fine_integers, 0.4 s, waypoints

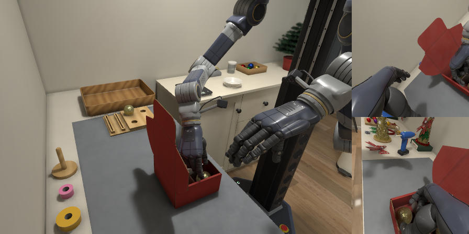R 492 120 73, -28 19 -94, 70 71 -6, 31, tips 15 15 124, 15 78 126, 6 44 70, -10 40 62, -22 41 55. L 489 279 245, 25 0 -97, -93 26 -25, 96, tips 15 12 123, 21 -106 124, 4 -106 125, -13 -107 122, -28 -104 102. Base. Camera 812 503 545, -42 -75 -51, -88 48 3
49238,12045,7334,-10739,-25814,-1014,3050,1474,1514,12446,1482,7768,12551,645,4361,7019,-1013,4022,6196,-2203,4111,5488,48901,27878,24490,-17858,23241,-2371,9600,1504,1196,12309,2111,-10566,12424,400,-10620,12530,-1255,-10689,12154,-2815,-10437,10222,0,0,0

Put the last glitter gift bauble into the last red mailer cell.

50071,6679,12205,-11334,-27058,-349,3025,1472,1569,12446,1484,7808,12552,645,4361,7419,-1014,4007,6556,-2084,3960,5924,48891,27887,24493,-17853,23236,-2361,9600,1501,1195,12310,2112,-10562,12425,400,-10616,12531,-1257,-10691,12154,-2816,-10435,10223,7,-13,-3
